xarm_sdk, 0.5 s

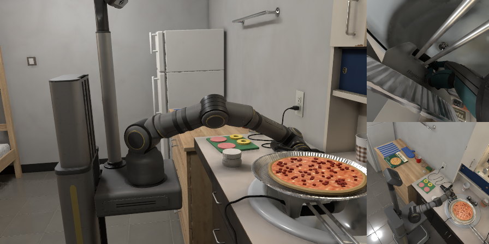R 541 -258 125, -17 -93 32, 15 -34 -93, 0, tips 27 65 79, 25 92 101, 5 34 54. Base. Camera 74 -1022 493, 12 96 -24, 99 -13 -3
arm.set_servo_cartesian([540.7, -258.1, 125.4, -71.1, 11.6, 173.3])
arm.set_gripper_position(0)
arm.move_thumb(27.2, 65.4, 79.2)
arm.move_index(25.3, 92.3, 101.1)
arm.move_middle(4.7, 33.8, 53.9)
base.move(0.0, 0.0, 0.0)

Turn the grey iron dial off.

arm.set_servo_cartesian([536.9, -258.5, 125.8, -71.0, 11.7, 173.3])
arm.move_thumb(27.1, 65.3, 79.2)
arm.move_index(24.1, 91.3, 101.8)
arm.move_middle(4.7, 33.5, 54.1)
